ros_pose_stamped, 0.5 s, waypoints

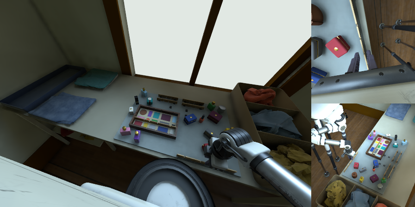R 440 -181 81, 0 1 -100, -100 2 0, 22. Base. Camera 246 21 621, 65 18 -74, 26 -97 0
pose: {position: {x: 0.4405, y: -0.1814, z: 0.0813}, orientation: {x: -0.701, y: 0.713, z: 0.004, w: 0.002}}
gripper: {position: 0.0218}
base: {forward: 0.0000, left: 0.0000, turn_left: 0.000}

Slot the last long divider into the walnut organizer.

pose: {position: {x: 0.4408, y: -0.1854, z: 0.0396}, orientation: {x: -0.701, y: 0.713, z: 0.005, w: 0.002}}
gripper: {position: 0.0000}
